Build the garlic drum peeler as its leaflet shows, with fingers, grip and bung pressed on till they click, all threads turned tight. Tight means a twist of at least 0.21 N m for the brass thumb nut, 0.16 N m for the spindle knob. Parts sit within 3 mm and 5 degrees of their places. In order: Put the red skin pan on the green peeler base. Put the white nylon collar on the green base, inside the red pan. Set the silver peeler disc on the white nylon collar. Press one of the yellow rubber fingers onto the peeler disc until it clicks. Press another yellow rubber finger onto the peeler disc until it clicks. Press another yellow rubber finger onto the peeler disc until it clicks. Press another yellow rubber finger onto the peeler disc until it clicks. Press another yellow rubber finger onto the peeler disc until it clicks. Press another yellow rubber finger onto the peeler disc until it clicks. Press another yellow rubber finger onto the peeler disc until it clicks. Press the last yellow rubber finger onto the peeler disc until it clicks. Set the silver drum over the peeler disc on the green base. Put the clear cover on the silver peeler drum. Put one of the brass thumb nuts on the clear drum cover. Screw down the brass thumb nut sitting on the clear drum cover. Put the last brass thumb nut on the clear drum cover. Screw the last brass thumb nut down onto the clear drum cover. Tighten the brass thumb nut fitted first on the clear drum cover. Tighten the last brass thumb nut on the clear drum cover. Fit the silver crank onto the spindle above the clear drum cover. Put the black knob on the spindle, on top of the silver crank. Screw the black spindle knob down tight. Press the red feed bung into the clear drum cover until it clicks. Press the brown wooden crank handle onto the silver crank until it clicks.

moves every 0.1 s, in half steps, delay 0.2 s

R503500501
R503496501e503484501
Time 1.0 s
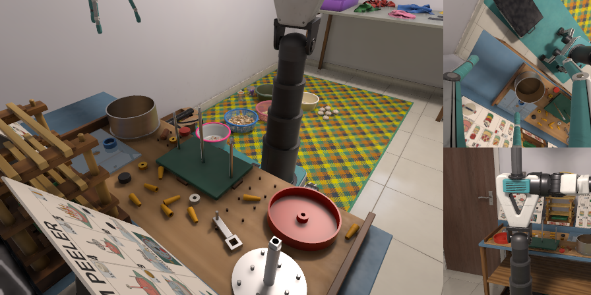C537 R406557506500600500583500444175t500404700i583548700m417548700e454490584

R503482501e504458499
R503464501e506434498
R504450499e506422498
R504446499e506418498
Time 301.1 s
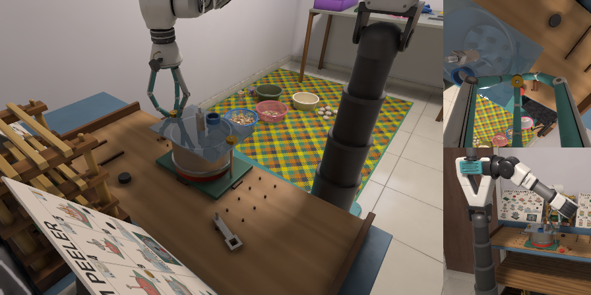C537 R466601424501600499426501567021t500483698i515508699m485508698e502534509

R503498500500548500500
R503498500500548500500
R503500500500548500500
R503500500500550500500
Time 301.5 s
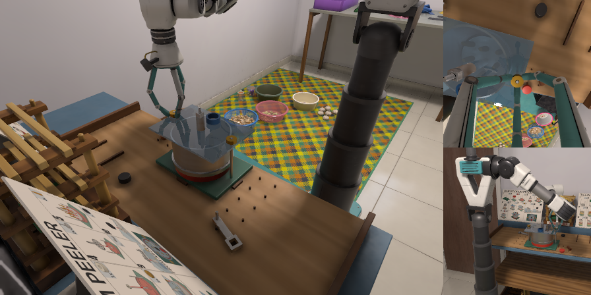C537 R466601424500600499447501585021t500483698i515508699m486508698e504537507

R503500500500542500500
hold
hold
hold
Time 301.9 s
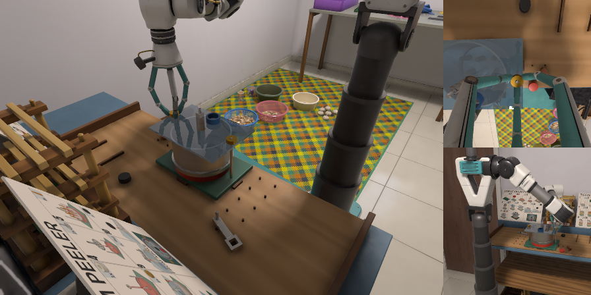C537 R466601424500600499471501596021t500483698i515508699m485508698e507541506

hold
R504498502500496500500t500514496i480489492m519489492
R504498502500486500500t500505499i493496498m506496498
R503500500501444501500t500499500i501500500m499500500
R504500499500398503500i501501500m499501500
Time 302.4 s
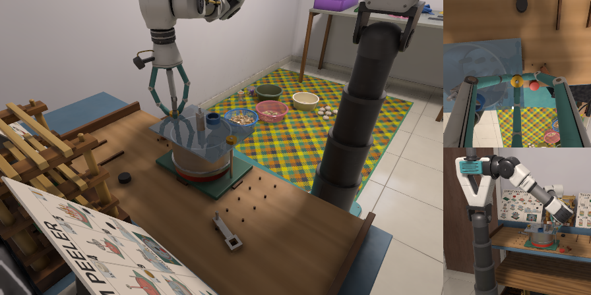C537 R466601424500600499473501596021t500483698i515508699m485508698e507542506

R504500499500364503500t500499500i501500500m499501500
R503500500500350500500t500498500i502500500m499502500
R503502500500346500500m499502500
R503502500500344500500m499501500
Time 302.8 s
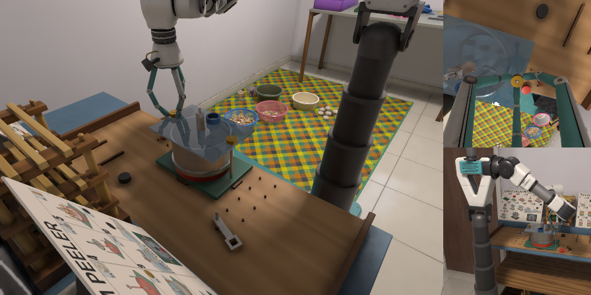C537 R466601424500600500434500575026t500481699i517510699m483509699e504536508

R503502500500342500500i501501500m499501500
R504500502500342500500t500499500m498501500
R503500500500342500500t500498500i501501500
R503500500500350500500t500501501i498499501m501499501
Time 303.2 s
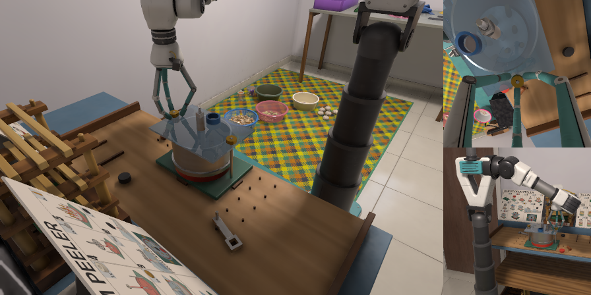C537 R467601424500600500400500497030t500479699i519510699m482511699e498527510

R503500500500392500500t500508501i493496501m507496501
R503500500500438500500t500511500i491495500m510495500
Rt500504498i493496497m507496497
Rt500510495i485490493m515492493
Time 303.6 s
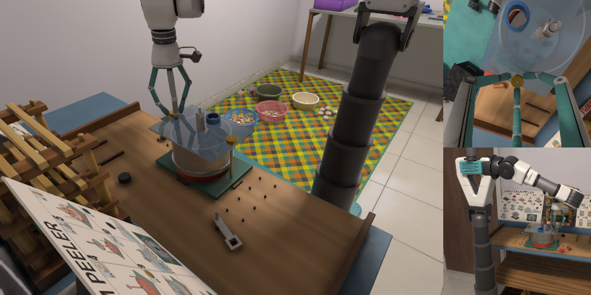C537 R466601424500600500435500424026t500481700i517509700m483510700e495520511

Rt500517493i476485489m524487489
Ri476485489m525487490
hold
hold
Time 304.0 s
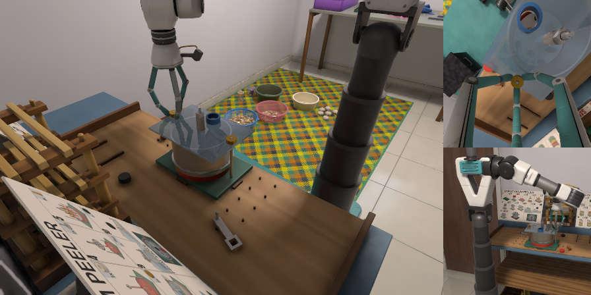C537 R467601424500600500443500418021t500484698i514509699m484508699e494520511

R501500501500510500500t500518493i475484488m527487488
R501500501500524500500t500519493i474483488m528486488
R501500501500540500500
R501500501500548500500
R503500500500550500500i472485487m526484488
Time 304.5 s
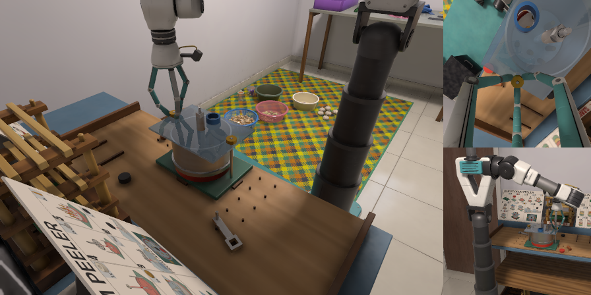C537 R466601424500600500437500422021t500484698i515508699m485509699e494520511

R503500500500550500500i471487487m524483488
R503498500500550500500
R503498500500552500500
R503498500500552500500
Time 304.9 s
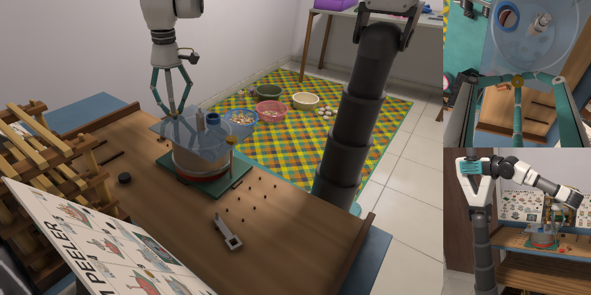C537 R466601424500600500418500442021t500484698i516507699m486510699e495522511

R503500500501552501500i470487487m524483489
R503500500501552501500
R503500500501552501500
R503498500500552500500
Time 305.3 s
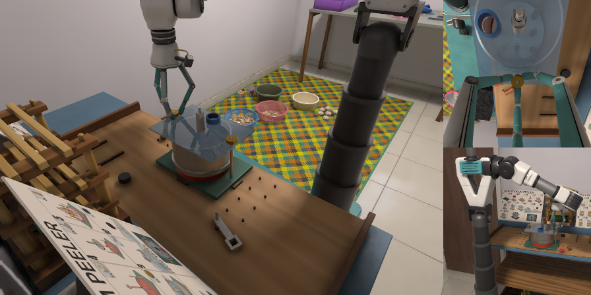C537 R466601424500600500405500469021t500484698i516507699m486509699e496524511

R503498500500550500500
R503500500500550500500
R503500500500550500500
R503500500500552500500
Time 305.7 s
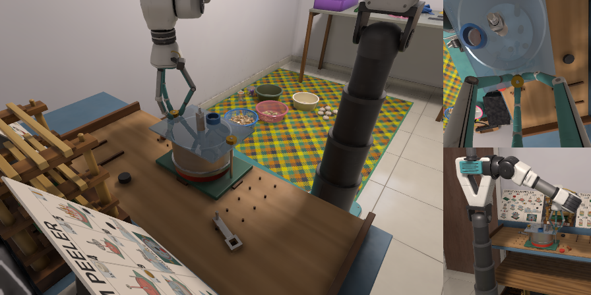C537 R466601424500600500400500498021t500484698i516508699m486509699e498526510

R501498501500552500500i470488487m524482489
R501498501501552501500
R501498501501550501500
R501500501501550501500
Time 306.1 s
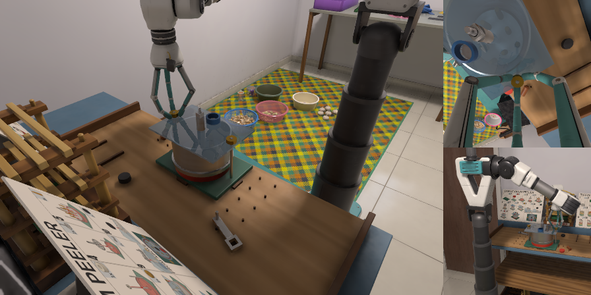C537 R466601424500600500404500527021t500484698i515508699m485508699e499529510

R501500501500552500500
R501498501500552500500i471487487m525485488e506510500
R501498501500552500500
R504498502501550501500
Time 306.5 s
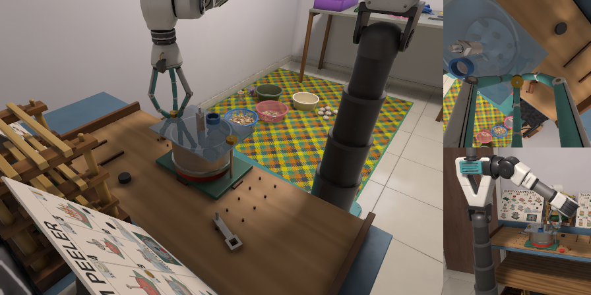C537 R466601424500600500415500553021t500483698i515508699m485508699e501532509

R504498502501550501500
R504498502500552500500
R503498503500552500500
R503498503500552500500
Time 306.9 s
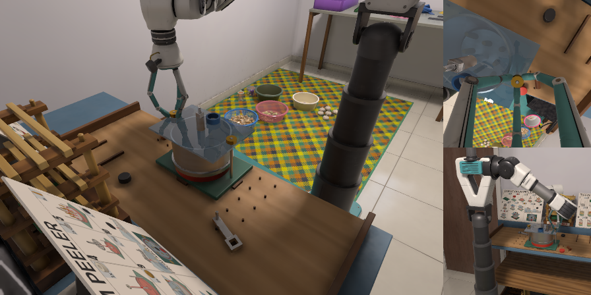C537 R466601424500600500434500575021t500483698i515508699m485508699e503535508

R503498503501552501500
R503498500501552501500
R503498500500552500500
R501498501500542500500
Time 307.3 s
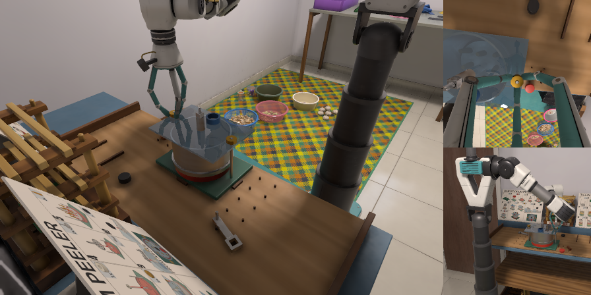C537 R466601424500600500459500591021t500483698i515508699m485508699e505539507

R504498502500526500500
hold
hold
hold
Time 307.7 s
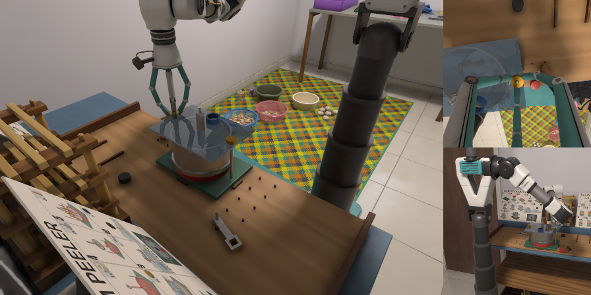C537 R466601424500600500480500598021t500483698i515508699m485509699e508543505

hold
R501498501500496500500t500510497i485494495m513491495
R501498501500484500500t500501500i499500500m500500501
R503498500500444500500t500499500i501501500m499500500
R503500500500398500500t500499500i501501500m499501500e463444525
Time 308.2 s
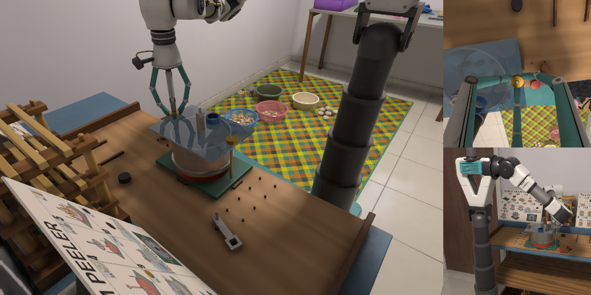C537 R466601424500600500480500598022t500482698i516507699m485509699e508543505

R503500500500364500500t500499499i501501499m499501499
R503500500500348500500t500498499i502501499m499502499
R504502502500344500500i502501500m499502500
R503500500499344499500m499501500
